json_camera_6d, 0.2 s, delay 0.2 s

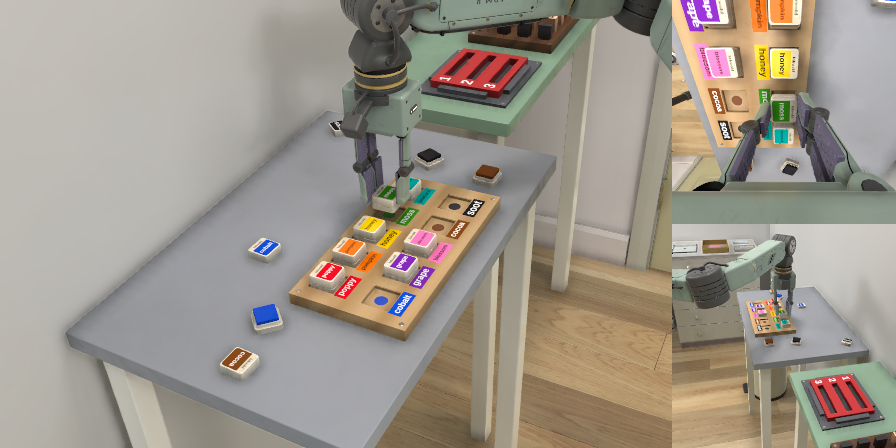R 67 -50 1047, 8 81 58, -86 -23 45, 32. Camera 624, -8 -81 -57
{"arm": {"position": [0.067, -0.050, 1.047], "rotation": [-0.500, 0.535, -0.681, -0.862, -0.230, 0.452], "gripper": 0.032}}

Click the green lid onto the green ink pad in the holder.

{"arm": {"position": [0.068, -0.037, 1.056], "rotation": [-0.500, 0.535, -0.681, -0.862, -0.231, 0.451], "gripper": 0.023}}
